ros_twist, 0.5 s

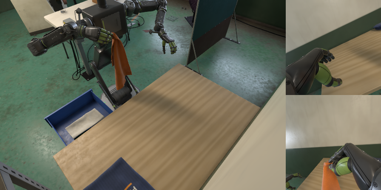R 398 -206 1318, 31 79 -53, 91 -9 41, 0, tips 14 36 124, 22 50 126, 4 47 125, -13 47 122, -27 49 109. L 478 231 1011, 42 -28 -86, -90 0 -44, 70, tips 15 -4 125, 21 -89 125, 4 -89 125, -12 -90 122, -27 -90 109. Base. Camera 1214 -682 1849, -50 42 -76, 68 73 -5

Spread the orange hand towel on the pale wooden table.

right_twist: {linear: {x: 0.000, y: 0.000, z: 0.000}, angular: {x: 0.00, y: 0.00, z: 0.00}}
right_gripper: {position: 0.000}
right_thumb: {thumb_x: 0.000, thumb_y: 0.000, thumb_z: 0.000}
right_index: {index_x: 0.000, index_y: 0.000, index_z: 0.000}
right_middle: {middle_x: 0.000, middle_y: 0.000, middle_z: 0.000}
right_ring: {ring_x: 0.000, ring_y: 0.000, ring_z: 0.000}
right_little: {little_x: 0.000, little_y: 0.000, little_z: 0.000}
left_twist: {linear: {x: 0.000, y: 0.000, z: 0.000}, angular: {x: 0.00, y: 0.00, z: 0.00}}
left_gripper: {position: 0.070}
left_thumb: {thumb_x: 0.000, thumb_y: 0.000, thumb_z: 0.000}
left_index: {index_x: 0.000, index_y: 0.000, index_z: 0.000}
left_middle: {middle_x: 0.000, middle_y: 0.000, middle_z: 0.000}
left_ring: {ring_x: 0.000, ring_y: 0.000, ring_z: 0.000}
left_little: {little_x: 0.000, little_y: 0.000, little_z: 0.000}
cmd_vel: {linear: {x: 0.000, y: 0.000}, angular: {z: 0.000}}
